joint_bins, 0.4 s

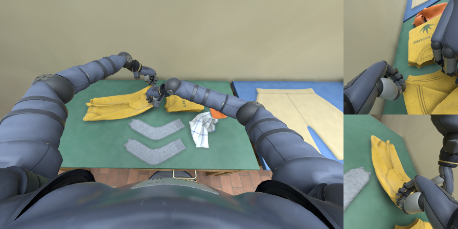R joints 60 12 -78 86 53 -51 11, 521 131 879, 5 9 -99, 47 88 11, 0, tips 17 45 122, 22 59 126, 5 52 123, -12 51 122, -28 54 110. L joints 77 32 -92 59 110 -46 -43, 673 162 879, 0 -1 -100, -53 85 -1, 0, tips 17 -44 122, 20 -58 125, 4 -54 124, -12 -52 122, -28 -54 109. Torso joints 712. Base. Head 3 58. Camera 119 4 1409, 53 3 -85, 5 -100 0

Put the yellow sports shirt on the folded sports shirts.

136 143 135 147 139 117 128 1 128 128 128 128 128 128 128 128 128 128 128 128 128 128 128 137 125 129 138 123 130 144 0 127 127 128 128 128 128 128 129 128 128 128 128 128 128 128 128 128 128 128 128 128
